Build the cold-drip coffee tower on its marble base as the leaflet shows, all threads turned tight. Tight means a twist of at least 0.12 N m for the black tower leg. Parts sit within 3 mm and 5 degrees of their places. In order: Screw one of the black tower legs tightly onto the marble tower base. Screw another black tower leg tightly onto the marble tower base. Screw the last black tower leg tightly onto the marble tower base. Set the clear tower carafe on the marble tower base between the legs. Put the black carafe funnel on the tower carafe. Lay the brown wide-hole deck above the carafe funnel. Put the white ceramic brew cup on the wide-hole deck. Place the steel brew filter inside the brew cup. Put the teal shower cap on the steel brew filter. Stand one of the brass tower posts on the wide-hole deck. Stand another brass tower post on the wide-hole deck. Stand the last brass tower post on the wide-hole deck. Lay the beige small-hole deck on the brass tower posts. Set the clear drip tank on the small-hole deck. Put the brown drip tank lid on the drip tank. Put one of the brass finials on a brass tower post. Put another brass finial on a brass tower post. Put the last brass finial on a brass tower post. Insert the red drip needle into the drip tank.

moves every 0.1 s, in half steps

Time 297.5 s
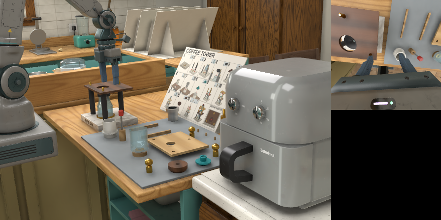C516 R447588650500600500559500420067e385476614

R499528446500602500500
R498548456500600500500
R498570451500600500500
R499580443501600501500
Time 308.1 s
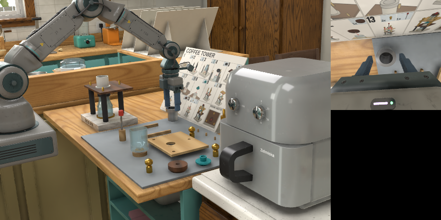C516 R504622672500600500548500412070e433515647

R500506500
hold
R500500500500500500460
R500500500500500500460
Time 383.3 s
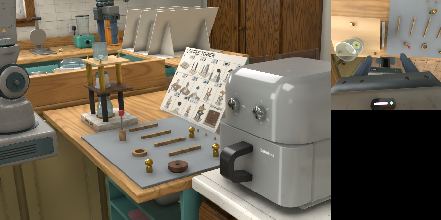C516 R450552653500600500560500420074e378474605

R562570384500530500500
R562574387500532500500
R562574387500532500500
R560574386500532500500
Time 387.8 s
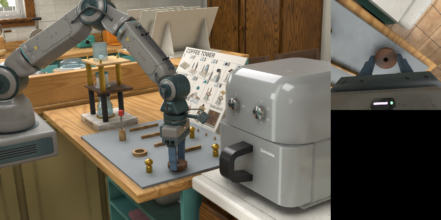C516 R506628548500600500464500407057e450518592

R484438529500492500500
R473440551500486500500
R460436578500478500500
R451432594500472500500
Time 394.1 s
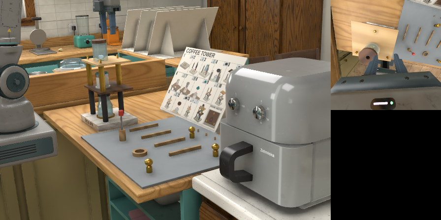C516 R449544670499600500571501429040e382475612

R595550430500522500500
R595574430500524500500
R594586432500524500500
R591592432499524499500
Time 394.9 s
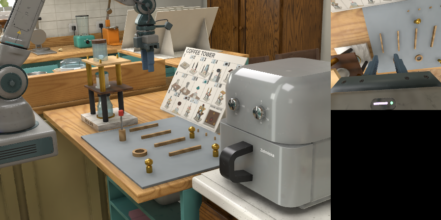C516 R486578643499600501543501410040e406483621

R591594435499524499500
R591594435500524497500
R589594433500524497500
R589594433501524499500
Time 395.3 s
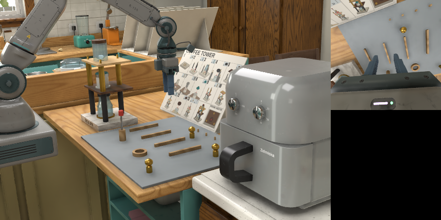C516 R504597629499600500527500404040e424494623

R589592436501524499500
R581584445501522499500
R567572454499518499500
R543560472499512499500
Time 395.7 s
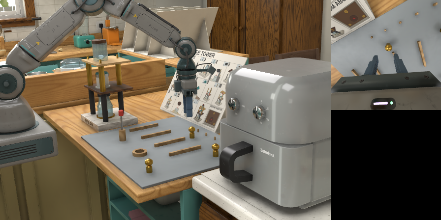C516 R519614618499600500513500401040e441509621

R522548485
R508528497501502499500
hold
hold
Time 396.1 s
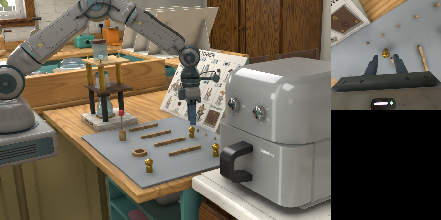C516 R520619617500600501511501401040e445514620

hold
R500500500
R500504500
R497520500
R496538499
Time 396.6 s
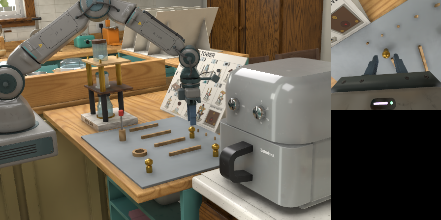C516 R520620617500600501511501401040e446514620

R496548499
R499542499
R500526500
R500510500
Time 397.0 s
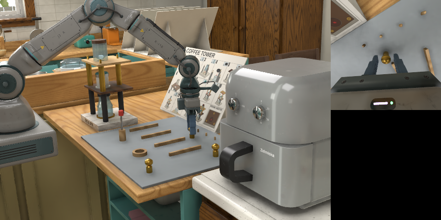C516 R520628617500600501511501401040e448518620

hold
R500498500499500499460
hold
hold
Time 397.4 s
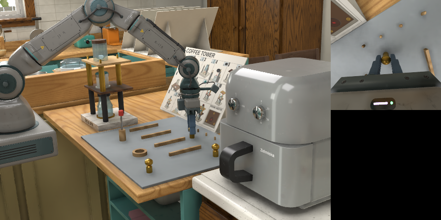C516 R520628617500600500511500401023e448518620

hold
hold
hold
R497478500
R493454504500498500500
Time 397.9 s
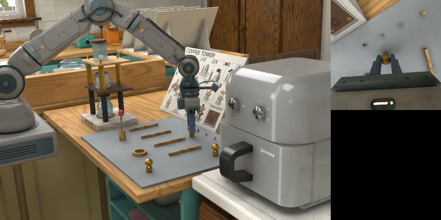C516 R520626617500600500511500401023e448517620

R479432516500490500500
R462426528500482500500e452444512
R441418543500472500500
R425412555500466500500
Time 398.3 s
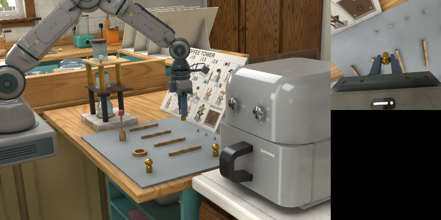C516 R511611623501600500526500403023e438506622

R416406564500462503500
R413406564500460503500
R415406562499460501500
R413404564500460500500
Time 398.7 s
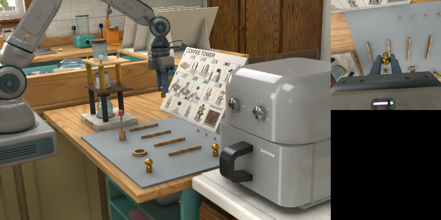C516 R494592636501600500551500414023e420491622

R413404564500460500500
R413404564499458501500
R415404565499458501500
R415404565500460503500
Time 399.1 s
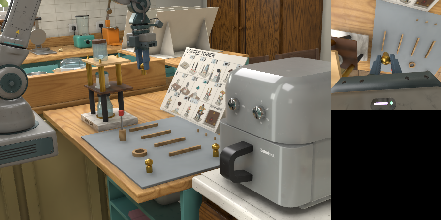C516 R477573649501600500573500432023e403481619

R415404565500460503500
R413404564499460501500
R413404564500460500500
R412404565500460500500
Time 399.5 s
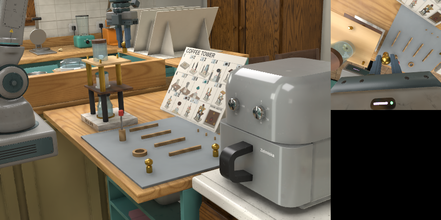C516 R460553662500600500589500454023e389477614

R412408565501458501500
R412418568500458503500
R405440572499460501500
R398464577500460500500
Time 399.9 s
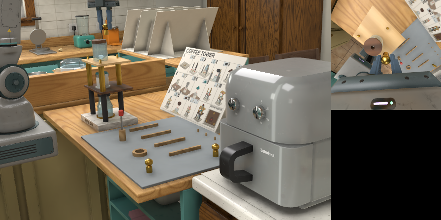C516 R441539676500600500598500481023e381475611

R398494577500462500500
R408514569501466501500
R430540555501468501500
R450558540500472500500
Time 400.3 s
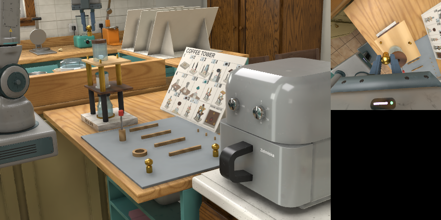C516 R424543688500600500600500506023e379475613

R468570525500478500500
R480572514500484500500
R492566506
R497552503
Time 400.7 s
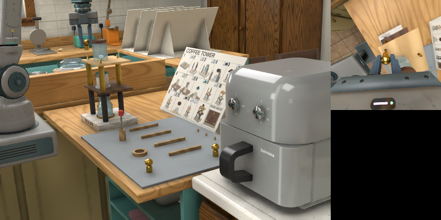C516 R421557691500600500599500515023e380475616

R500528500
hold
hold
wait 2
R500502500
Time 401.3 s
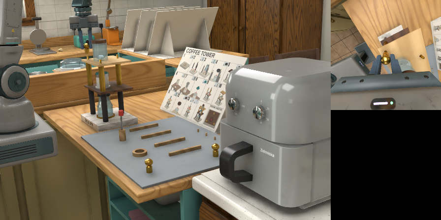C516 R421559691500600500599500515023e381476616

R500506500
R500510500
R500512500
R501512499
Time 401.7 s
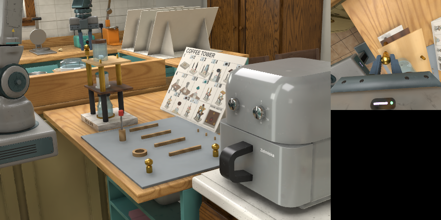C516 R421561691500600500599500515023e381476617

R501512499
R500510500
R500512500
R500510500
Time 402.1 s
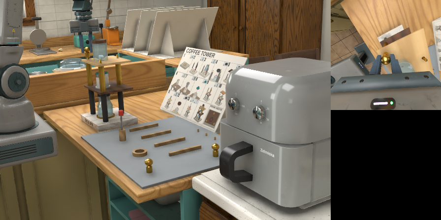C516 R421564691500600500599500515023e381476617

R500510500
R500508500
R500508500
R500506500
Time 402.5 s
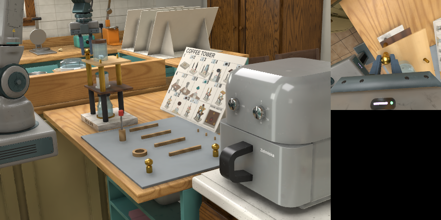C516 R421565691500600500599500515023e382476618

R500500500
hold
hold
hold
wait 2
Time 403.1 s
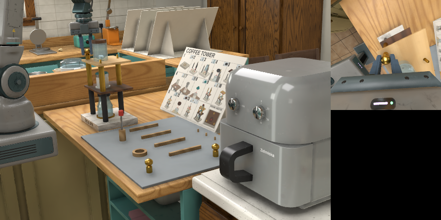C516 R421565691500600500599500515023e382476618

R500500500500500500513
hold
hold
hold
R500492500
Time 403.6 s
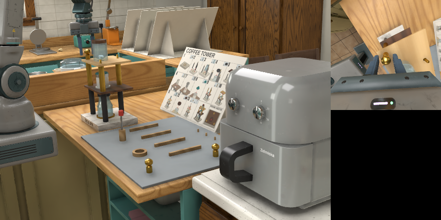C516 R421565691500600500599500515036e382476618

R500472500
R499448499
R499430499
R501424496
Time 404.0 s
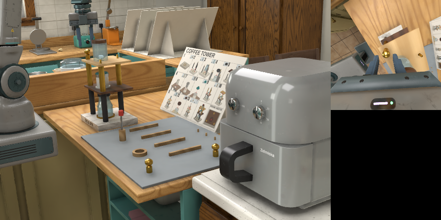C516 R420554691500600500599500515036e380475615

R507428493500502500500
R514440483500506500504
R526462464500518500500
R541480443500530500500
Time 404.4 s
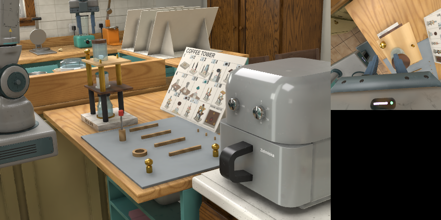C516 R424544686500600500600500507040e378475612

R561492417500536500500
R573500398500540500500
R577514386500546500500
R574530383500550500500
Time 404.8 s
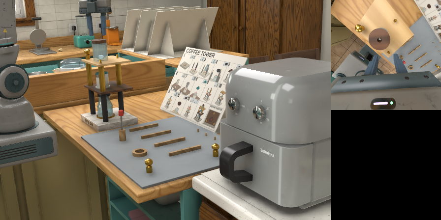C516 R439545666500600501597500477040e375474606

R570548387500550500500
R567562390500550500500
R563568391500550500500
R560570389500550500500
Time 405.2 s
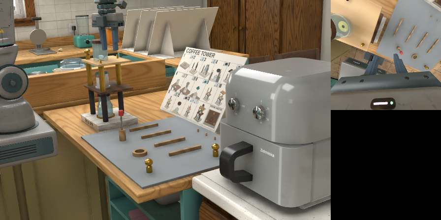C516 R452557644500600501584501445040e376474603

R558570389500550500500
R556570387499550499500
R553570387499550499500
R550570385499550499500
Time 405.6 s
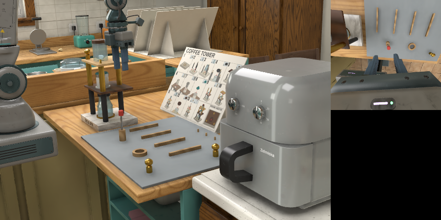C516 R463572621500600501559501420040e383475604

R549570383500550500500
R546568383500550500500
R545568382500548500500
R542568382499548499500
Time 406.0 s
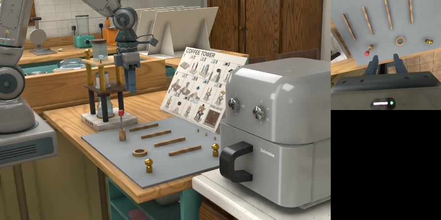C516 R472586597500600501528501404040e396477605

R540570381499550499500
R538570381499550499500
R533570379500550500500
R533568379500550500500
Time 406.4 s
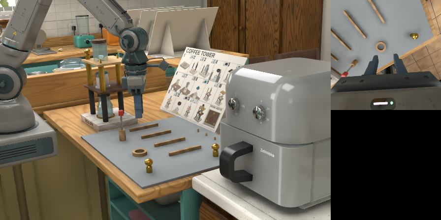C516 R479600573500600501494501400040e414484603

R530568379499550499500
R526564384499546499500
R521556401499540499500
R514550422501532499500
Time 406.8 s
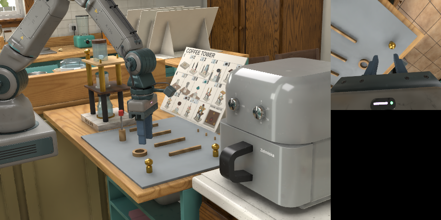C516 R484612551500600500464500407040e430495594

R509546453500518497500
R504538476499508499500
R501522493
hold
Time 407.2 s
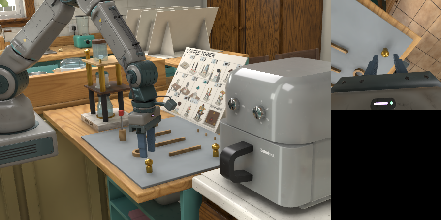C516 R484619546501600500458500409040e435500590

R501500501500500500500
hold
hold
R499514501
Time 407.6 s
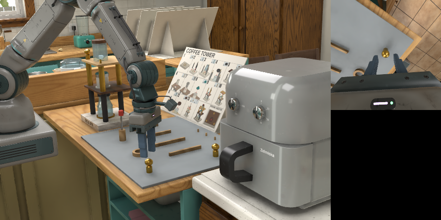C516 R485619546501600500458500409040e435500590

R500534503
R503546503
R503544500e524526495
R500530500
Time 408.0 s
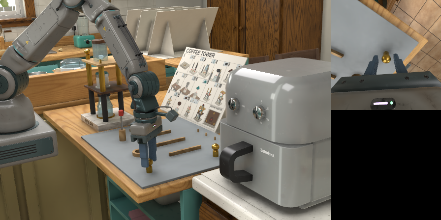C516 R485627547500600500458500409040e439504589

hold
R500502500
R499500499500500500461
hold
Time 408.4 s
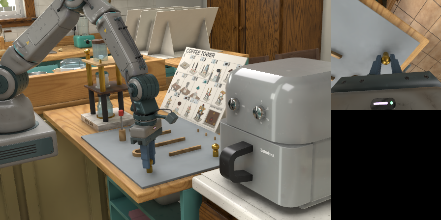C516 R485628547500600500458500409023e440505589

hold
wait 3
R499478504
R497456511
R493442530500494500500
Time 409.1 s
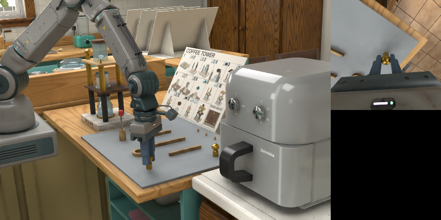C516 R485624547500600500458500409023e438503590

R488444553500486500500
R482444580500478500500
R475440604500472500500
R471436616500470500500
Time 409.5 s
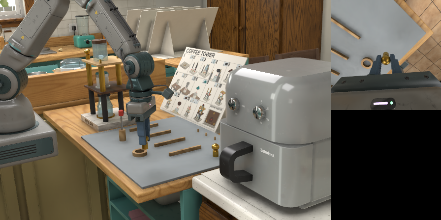C516 R481613562501600500471500404023e428493598

R470434621501470501500
R470434621501470501500
R471434622501468501500
R471432622500468500500
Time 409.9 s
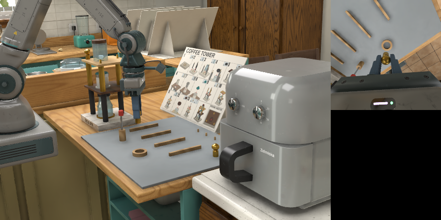C516 R475599586501600500492500400023e411483607

R471432622499470501500
R470434621500470503500
R471434622501470501500
R472434621501468501500
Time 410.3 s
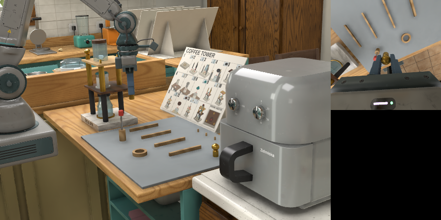C516 R469586611500600500513500401023e396478609

R471434619500468500500
R470434621500470500500
R471434622500470500500
R471434622501468501500
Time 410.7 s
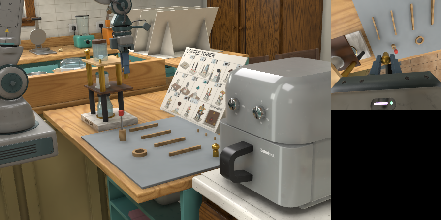C516 R464573635501600500534499406023e388476609

R471434622501468501500
R472434621501470501500
R471434619500470500500
R472438618500472500500
